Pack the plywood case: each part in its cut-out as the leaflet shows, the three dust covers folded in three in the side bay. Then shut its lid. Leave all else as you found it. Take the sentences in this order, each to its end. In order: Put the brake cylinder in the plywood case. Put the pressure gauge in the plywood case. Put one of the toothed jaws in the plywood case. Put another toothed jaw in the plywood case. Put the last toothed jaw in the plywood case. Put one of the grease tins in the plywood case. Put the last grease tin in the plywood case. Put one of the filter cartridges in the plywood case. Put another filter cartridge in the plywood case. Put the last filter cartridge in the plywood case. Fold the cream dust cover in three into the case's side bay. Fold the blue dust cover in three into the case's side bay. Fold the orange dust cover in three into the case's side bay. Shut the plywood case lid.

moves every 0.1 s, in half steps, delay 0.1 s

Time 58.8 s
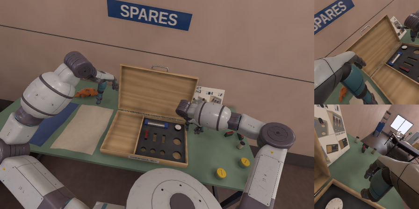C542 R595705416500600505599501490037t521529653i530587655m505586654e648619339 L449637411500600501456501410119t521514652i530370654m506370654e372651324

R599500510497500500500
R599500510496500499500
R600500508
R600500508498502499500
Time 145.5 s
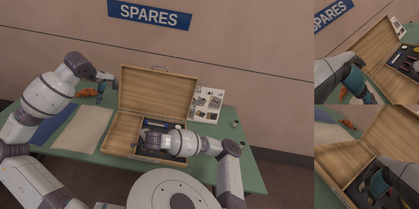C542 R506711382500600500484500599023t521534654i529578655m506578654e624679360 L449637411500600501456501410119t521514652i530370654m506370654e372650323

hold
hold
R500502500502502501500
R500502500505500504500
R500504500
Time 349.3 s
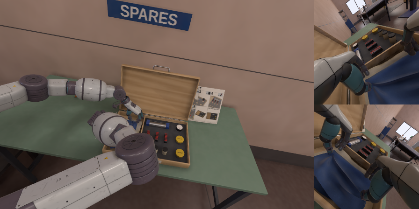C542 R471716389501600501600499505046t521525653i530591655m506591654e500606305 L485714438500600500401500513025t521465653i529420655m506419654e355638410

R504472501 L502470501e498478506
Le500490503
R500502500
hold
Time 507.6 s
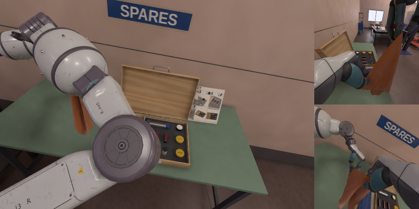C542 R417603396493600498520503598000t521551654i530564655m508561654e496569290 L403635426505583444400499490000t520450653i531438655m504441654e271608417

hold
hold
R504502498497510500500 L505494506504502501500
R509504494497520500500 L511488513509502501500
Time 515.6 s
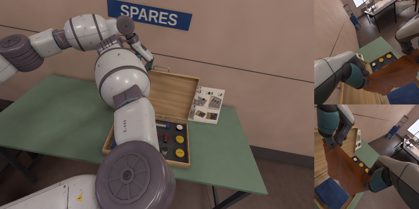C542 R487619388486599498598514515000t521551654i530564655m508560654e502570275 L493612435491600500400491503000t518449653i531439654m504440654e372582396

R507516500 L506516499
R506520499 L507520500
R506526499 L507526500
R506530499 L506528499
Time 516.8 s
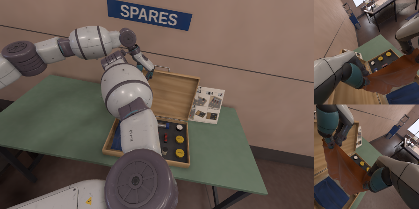C542 R490633388486599498598514515000t521551654i530564655m508560654e505576274 L495625435491600500400491502000t518449653i531439654m504440654e372590399

L500500500
hold
hold
hold
R500510500 L500510500
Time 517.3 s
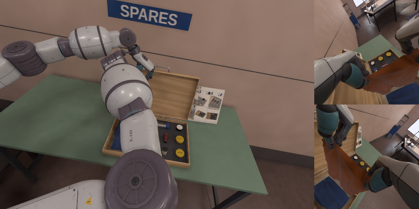C542 R490633388486599498598514515000t521551654i530564655m508560654e505576274 L495625435491600500400491503000t518449653i531439654m504440654e372590399

R499518502 L498518499e491502506
R493522503 L492522501
R483518503 L483516503
R473516503 L472516505
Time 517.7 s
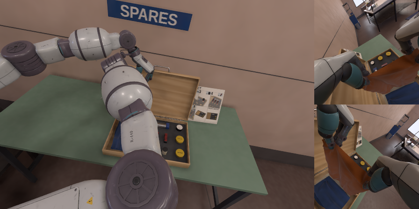C542 R489635388486599498598514515000t521551654i530564655m508560654e505577275 L495628435491600500400491503000t518449653i531439654m504440654e370590400

R466514505 L466514505
R465516504 L465516504
R468522504 L466522505
R470524503e494496515 L469524505
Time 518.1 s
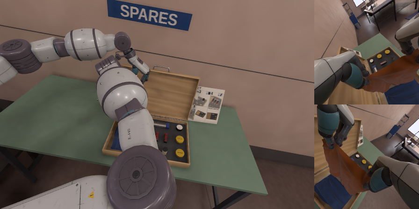C542 R483639389486599498598514515000t521551654i530564655m508560654e505578277 L488631436491600500400491502000t518449653i531439654m504440654e362591405

R469526505e494498518 L469526505e459504522
R466526505e496504519 L468528504
R465528504e497506518 L465526504
R465530504 L465532504
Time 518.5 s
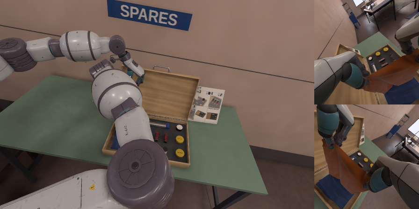C542 R476644390486599498598514515000t521551654i530564655m508560654e504578281 L482637437491600500400491502000t518449653i531439654m504440654e353592410

R465534504 L465534504
R465534504 L464534506
R465536504 L464534506
R463538503 L462538505
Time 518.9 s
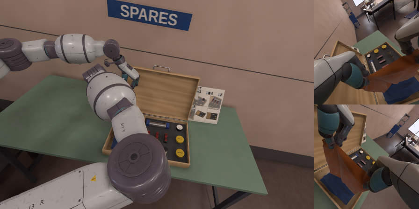C542 R469651391486599499598514515000t521551654i530564655m508560654e503580286 L474644437491600500400491502000t518449653i531439654m504440654e344596414

R460540504e492508529 L460540504e455510514
R461542506e488506533 L460544504
R461544506 L461542506
R459548505 L459548505
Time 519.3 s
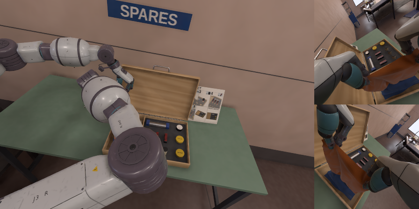C542 R461659391486599498598514515000t521551654i530564655m508560654e501582291 L466652438491600501400491502000t518449653i531439654m504440654e335598417

R462544505 L462544505
R476528502 L476528502
R492510501 L492510501
L501498498
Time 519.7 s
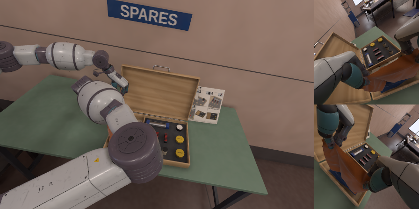C542 R453668392486599498598514515000t521551654i530564655m508560654e500585298 L458661440491600500400491502000t518449653i531439654m504440654e327603420

hold
hold
hold
hold
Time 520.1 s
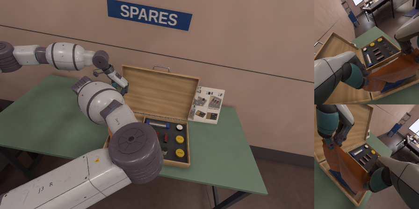C542 R453668392486599498598514515000t521551654i530564655m508560654e500585298 L459661439491600500400491503000t518449653i531439654m504440654e327603420

hold
hold
hold
hold
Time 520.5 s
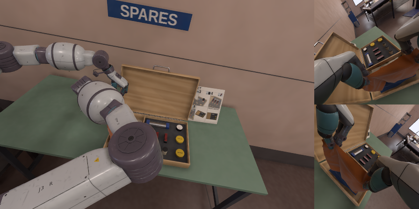C542 R453668392486599498598514515000t521551654i530564655m508560654e500585298 L458661439491600500400491502000t518449653i531439654m504440654e327603420

hold
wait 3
R484484501 L486482502
R470468503 L472468505
R463462503498500499500e482474519 L463462507e466478503
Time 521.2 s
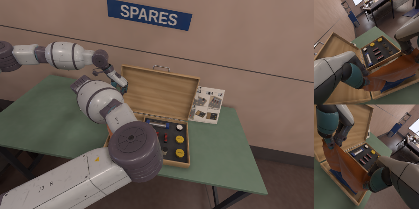C542 R451665393486599499598514515000t521551654i530564655m508560654e499584299 L456657440491600500400491503000t518449653i531439654m504440654e324602420

R463470503e482476519 L463470507e467482501
R466478503e484482518 L468476507e472486502
R473484503 L474482506
R476488502 L478490504
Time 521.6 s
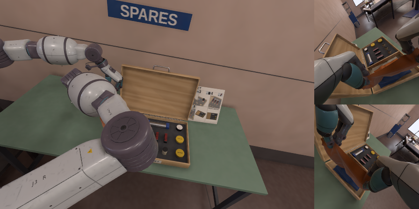C542 R444660393486599498598514515000t521551654i530564655m508560654e496580302 L449652441492600500400492502000t518449653i531439654m504440654e319599420

R476494502 L478494504
R476498502 L478498504
R478504504 L478504504
R480510503 L479512502
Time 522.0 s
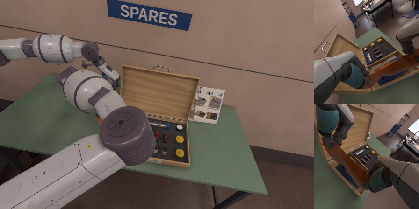C542 R439659393486599498598514515000t521551654i530564655m508560654e493579306 L444651441491600500400491502000t518449653i531439654m504440654e313599421

R483516503 L480518503
R484522501 L485524504
R484528501 L486530502
R486534502e493510517 L487536501e486510502
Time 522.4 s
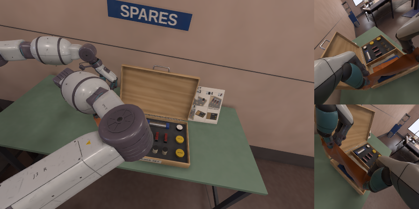C542 R435663394486599498598514515000t521551654i530564655m508560654e492582309 L441656442491600500400491502000t518449653i531439654m504440654e310602421

R489536502e493512517 L487538501
R493522500e496506509 L492524501
Re498500503
R500500500
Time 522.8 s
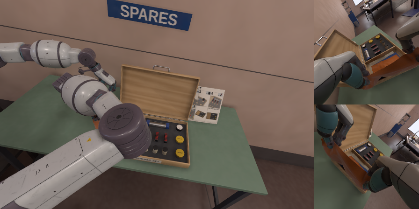C542 R433668394486599498598514515000t521551654i530564655m508560654e491583311 L439661442491600500400491502000t518449653i531439654m504440654e308603422

hold
hold
hold
hold
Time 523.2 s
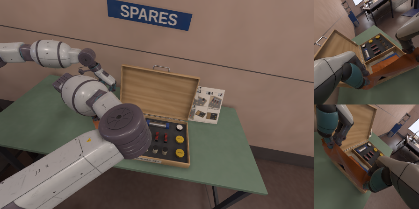C542 R434668394486599498598514515000t521551654i530564655m508560654e491583311 L439661442491600500400491502000t518449653i531439654m504440654e308603422

hold
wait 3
R511504498 L511504498
R524508498 L524508498
R532512496 L531512495
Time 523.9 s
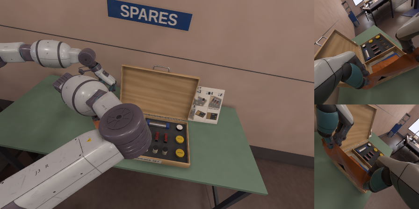C542 R434668394486599498598514515000t521551654i530564655m508560654e491583310 L439661442491600500400491502000t518449653i531439654m504440654e309603422

R534512495 L532510496
R531512495 L532510496
R532510496501500498500 L532510496
R535510496 L532510496
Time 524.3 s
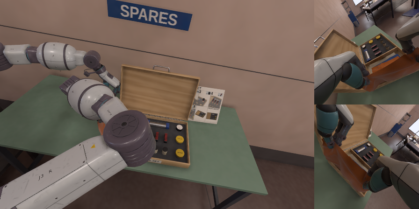C542 R441671393486599498598514515000t521551654i530564655m508560654e495585307 L446664441491600500400491503000t518449653i531439654m504440654e315604421

R535508496 L535510496
R538510495e515502476 L539510494e538500495
R541510495e513502475 L542510493e539500494
R541510495e513506475 L541510495e537502493
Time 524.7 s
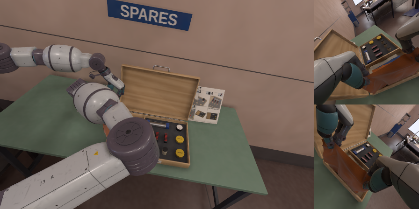C542 R448673393486599498598514515000t521551654i530564655m508560654e498587302 L454666440491600500400491503000t518449653i531439654m504440654e323606421

R539512494e515510476 L538514495
R538514495e512510479 L537514497
R537516497e514510478 L537516497
R537516497e511510481 L537516497
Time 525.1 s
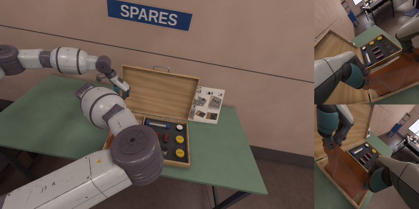C542 R457676391487599498598514515000t521551654i530564655m508560654e501589297 L462669439491600500400491503000t518449653i531439654m504440654e331607419

R535520496e511510481 L535522493
R535520496 L535518496
R534524495 L534524495
R535522496 L534522497
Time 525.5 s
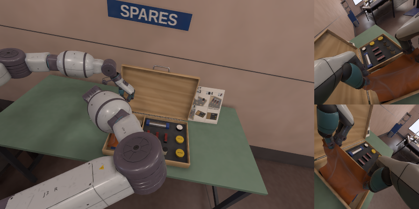C542 R465680391487599498598514515000t521551654i530564655m508560654e504592292 L470673438491600500400491503000t518449653i531439654m504440654e341611417

R534526495 L534526495
R532528496 L534528495e534510487
R532528496 L532528496
R532528496 L532528496
